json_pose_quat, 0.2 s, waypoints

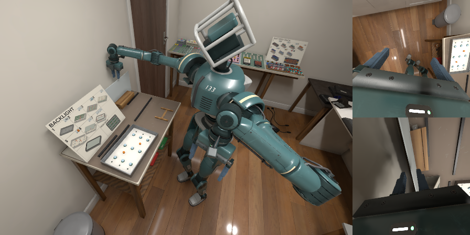R 446 -649 239, 7 -6 -100, -72 69 -9, 28. L 302 330 386, 22 10 -97, 38 -92 0, 110. Base. Camera 543 530 884, -35 -63 -69, -90 44 5
{"right": {"position": [0.446, -0.649, 0.239], "rotation": [0.021, -0.393, 0.918, -0.042], "gripper": 0.028}, "left": {"position": [0.302, 0.330, 0.386], "rotation": [0.026, -0.973, -0.194, -0.119], "gripper": 0.110}, "base": [0.000, 0.000, 0.000]}

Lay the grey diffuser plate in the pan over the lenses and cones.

{"right": {"position": [0.445, -0.653, 0.230], "rotation": [0.019, -0.384, 0.922, -0.047]}}
